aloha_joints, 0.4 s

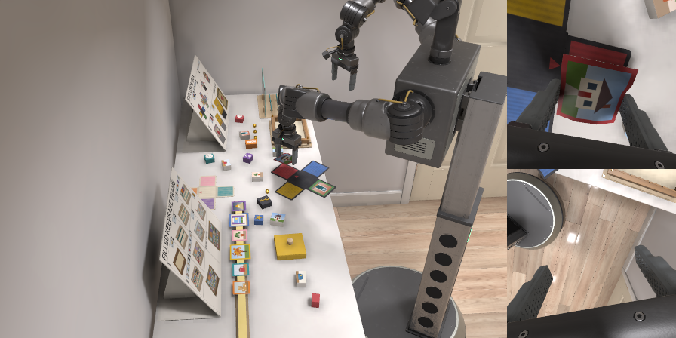R joints 120 38 -116 126 -71 15 113, 440 -260 312, 0 0 -100, 88 -48 0, 95. L joints 81 -8 -115 56 -66 5 56, 559 3 64, 0 0 -100, 98 -18 0, 67. Torso joints 829. Base. Camera -187 1570 1321, 40 -69 -60, -87 -48 -2
[1.411, -0.143, -2.003, 0.970, -1.145, 0.096, 0.984, 0.61, 2.097, 0.668, -2.030, 2.192, -1.237, 0.263, 1.971, 0.87, 0.829, 0.000, 0.000, 0.000]

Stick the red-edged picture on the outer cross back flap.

[1.321, -0.189, -2.059, 0.821, -1.081, 0.103, 0.913, 0.61, 2.096, 0.668, -2.030, 2.191, -1.237, 0.263, 1.971, 0.87, 0.829, 0.000, 0.000, 0.000]
